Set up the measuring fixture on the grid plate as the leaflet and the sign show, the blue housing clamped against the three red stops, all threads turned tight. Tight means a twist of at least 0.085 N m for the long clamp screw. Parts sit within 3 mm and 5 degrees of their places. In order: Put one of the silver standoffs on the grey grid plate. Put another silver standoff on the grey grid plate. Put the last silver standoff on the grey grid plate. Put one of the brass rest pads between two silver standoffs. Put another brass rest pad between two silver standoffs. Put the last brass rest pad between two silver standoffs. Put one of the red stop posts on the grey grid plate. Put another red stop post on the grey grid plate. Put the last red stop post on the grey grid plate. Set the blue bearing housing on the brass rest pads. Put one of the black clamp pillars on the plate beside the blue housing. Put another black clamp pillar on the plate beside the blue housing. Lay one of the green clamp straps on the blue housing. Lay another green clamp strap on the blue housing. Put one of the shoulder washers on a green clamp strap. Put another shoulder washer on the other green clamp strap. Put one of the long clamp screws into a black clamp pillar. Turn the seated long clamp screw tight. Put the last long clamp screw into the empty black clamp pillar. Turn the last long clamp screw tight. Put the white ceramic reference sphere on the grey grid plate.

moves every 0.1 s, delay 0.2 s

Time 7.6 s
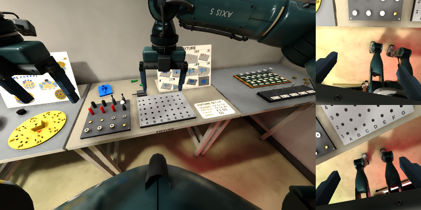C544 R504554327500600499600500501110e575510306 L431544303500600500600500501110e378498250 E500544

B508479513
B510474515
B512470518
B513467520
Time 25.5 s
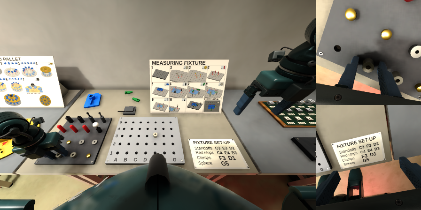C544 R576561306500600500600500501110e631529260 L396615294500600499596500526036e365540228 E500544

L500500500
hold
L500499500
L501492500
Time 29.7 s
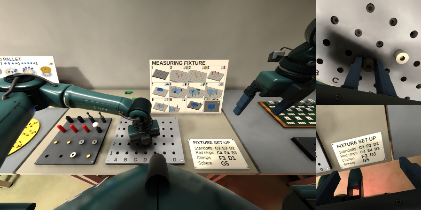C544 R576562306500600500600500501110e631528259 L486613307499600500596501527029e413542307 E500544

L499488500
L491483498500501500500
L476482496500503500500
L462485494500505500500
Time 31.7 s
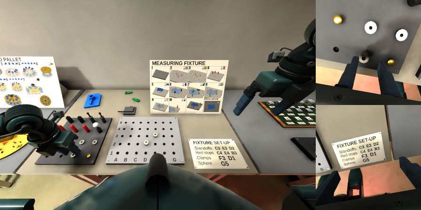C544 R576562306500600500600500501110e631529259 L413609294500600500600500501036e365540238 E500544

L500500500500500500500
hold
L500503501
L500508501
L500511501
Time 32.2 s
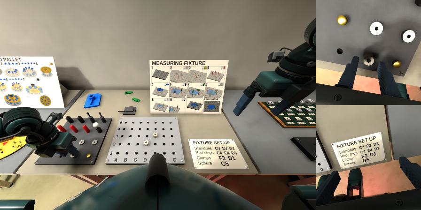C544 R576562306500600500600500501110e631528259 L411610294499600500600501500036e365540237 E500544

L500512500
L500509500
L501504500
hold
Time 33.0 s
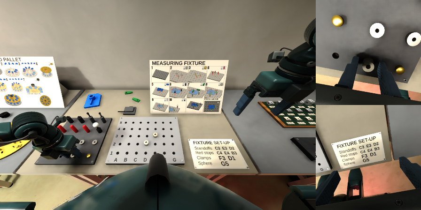C544 R576562306500600500600500501110e631528259 L411615294499600500600501500036e365540238 E500544

hold
hold
hold
L500495500
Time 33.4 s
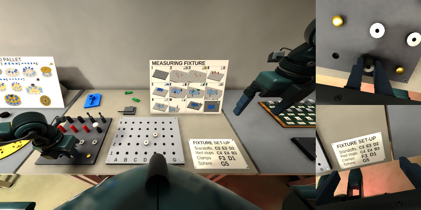C544 R576562306500600500600500501110e631528259 L411615294499600500600501500019e365540238 E500544

L501487501
L511480504
L527479509
L540483514
Re500501500 L548489517e511493558
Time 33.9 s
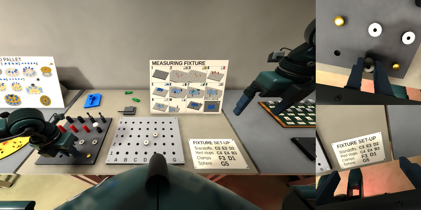C544 R576562306500600500600500501110e631528259 L413611295500600500600500501019e365540239 E500544

L550494517
L550496517
L551499517
L551500518
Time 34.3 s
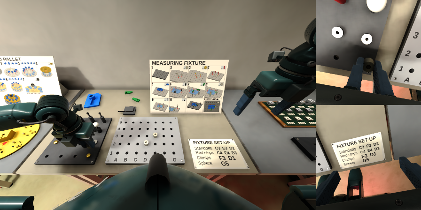C544 R576562306500600500600500501110e631528259 L432605301499600500600501501019e370537262 E500544

L551501518e539496552
L551502517
L550504517
L546506516
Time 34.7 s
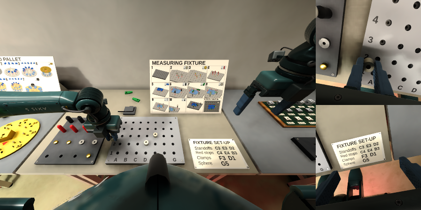C544 R576562306500600500600500501110e631528259 L453605309499600500600501501019e384536286 E500544

L538509513
L527511509
L515510505
hold
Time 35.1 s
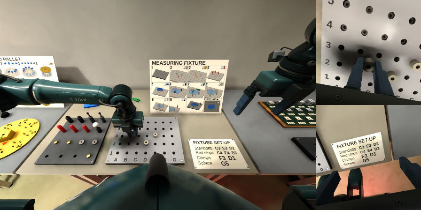C544 R576562306500600500600500501110e631528259 L473607316499600500600501501019e401537301 E500544

L500502501
hold
L500500500
L500501500
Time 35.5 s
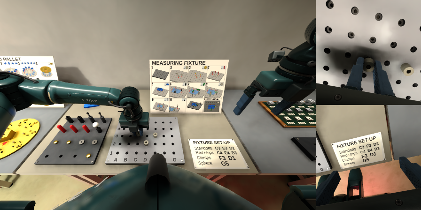C544 R576562306500600500600500501110e631528259 L476610317499600501600501501019e405539303 E500544

L499503500
L499505500
L499506500
L500506500
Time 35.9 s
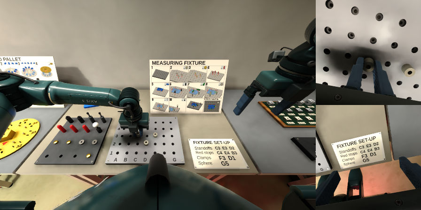C544 R576562306500600500600500501110e631528259 L476611317499600500600501501019e405539303 E500544

L500505500
L500504500
hold
hold
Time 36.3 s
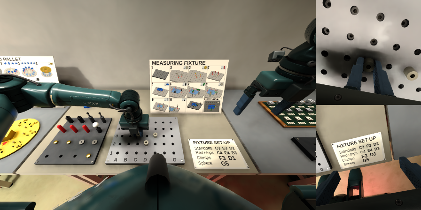C544 R576562306500600500600500501110e631528260 L476613317499600501600501501019e405541303 E500544

L500502500500500500513
hold
hold
hold
L500495500
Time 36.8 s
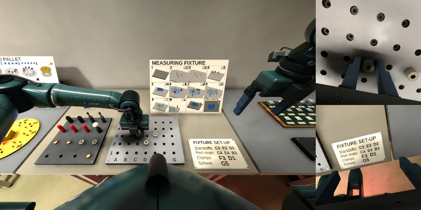C544 R576562306500600500600500501110e631528259 L476614317499600501600501501032e405541303 E500544

L499487500
L488482499500499500500
L471482498500497500500
L456487496500496500500e463490473
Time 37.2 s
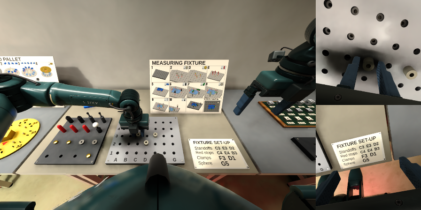C544 R576562306500600500600500501110e631528259 L476610317499600501600501501032e403539302 E500544

L448492496500495500500e458493465
L445496495499495500500e457497459
L444498495499495500500e461499456
L444499496500495500500
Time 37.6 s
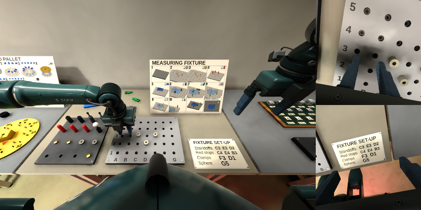C544 R576561306500600500600500501110e631528259 L460605316500600501600500506032e390535292 E500544

L444500496500495501500
L445500496500495501500
L445500496500496500500
L444500496500496500500
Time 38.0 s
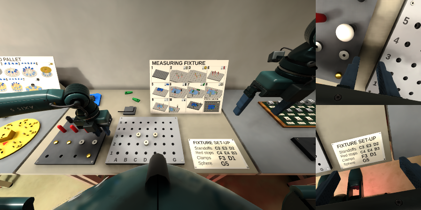C544 R576562306500600500600500501110e631528259 L436605313500600500599500513032e374536272 E500544

L444500496500495501500
L444501496500495501500
L444503496500495501500
L446505496500495500500
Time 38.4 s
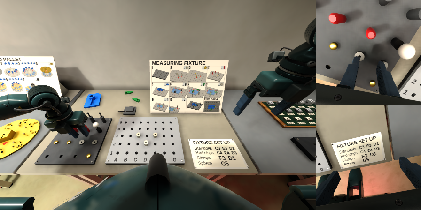C544 R576562306500600500600500501110e631528259 L409605311500600500598500521032e366539248 E500544

L449507496
L458511497500498501500
L472514498500499501500
L485513499
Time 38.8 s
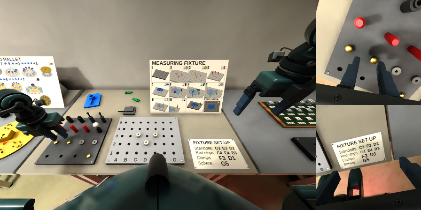C544 R576562306500600500600500501110e631528259 L389607309500600500597500526032e365539239 E500544

hold
hold
L500500500
L500500500
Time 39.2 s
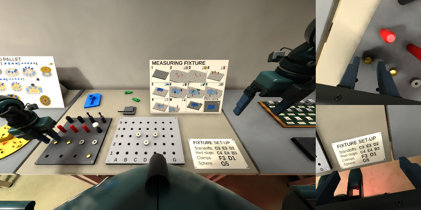C544 R576562306500600500600500501110e631528259 L381611308500600500596500527032e365539237 E500544

L500502500
L500507500
L500510500
L500510500
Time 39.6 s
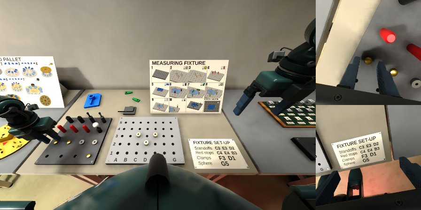C544 R576562306500600500600500501110e631528259 L381612308500600500596500527032e365539237 E500544

L500508500
hold
hold
hold
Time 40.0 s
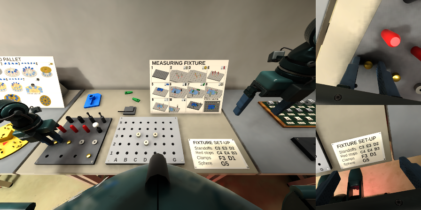C544 R576562306500600500600500501110e631528259 L381616308499600500596501526032e365540238 E500544

L500499500500500500468
hold
L500500500
hold
